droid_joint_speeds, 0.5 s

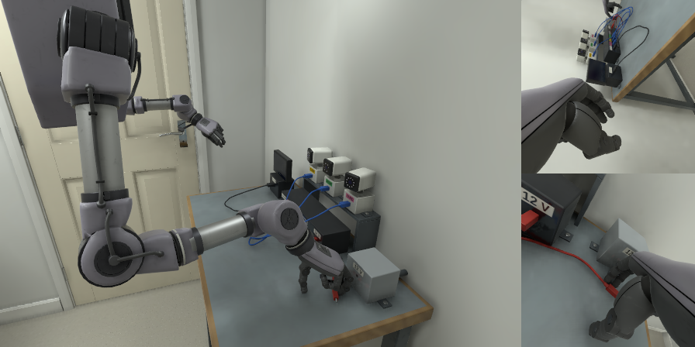R joints -13 20 104 -5 -60 37, 404 -424 16, -2 -5 -100, 89 -46 1, 69, tips 15 5 124, 24 89 126, 5 89 125, -11 40 66, -27 38 60. L joints -7 59 104 97 -47 -93, 488 424 152, 58 0 -81, -19 97 -13, 29, tips 15 -25 124, 22 -69 125, 5 -69 125, -11 -40 66, -27 -38 59. Torso joints 726. Base. Camera 22 -800 514, 46 81 -37, 87 -49 0

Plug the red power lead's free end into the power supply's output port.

[0.05, 0.04, -0.04, 0.05, -0.02, -0.02, 0.67, 0.000, 0.031, 0.000, -0.003, -0.029, 0.000, 0.000, -0.028, 0.000, 0.000, 0.000, 0.000, 0.000, 0.000, 0.000, 0.00, 0.00, 0.00, 0.00, 0.00, 0.00, 0.69, 0.000, 0.000, 0.000, 0.000, 0.000, 0.000, 0.000, 0.000, 0.000, 0.000, 0.000, 0.000, 0.000, 0.000, 0.000, 0.000, 0.000, 0.000, 0.000]
